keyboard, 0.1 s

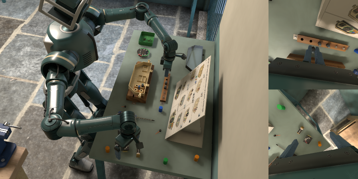R 0 1112 664, 0 100 1, -66 1 -75, 110. L 226 1180 1214, 0 100 -1, -21 -1 -98, 12. Base. Camera 1256, 2 74 68, 100 -3 0

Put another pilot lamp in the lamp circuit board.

L> a14 r12 s12 x12
